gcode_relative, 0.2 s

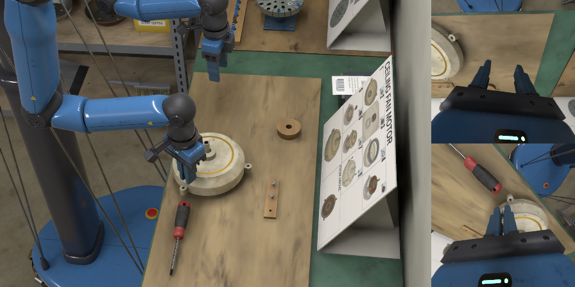R 332 -216 110, 0 0 -100, -81 59 0, 10. L 360 119 159, 0 -1 -100, 19 98 -1, 51. Base. Camera 640 -1313 1436, -14 67 -73, 99 15 -6

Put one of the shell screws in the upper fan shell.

T1 G91 G1 X-15.7 Y1.4 Z-14.3 A0.0 B-0.2 C4.4 S0.0
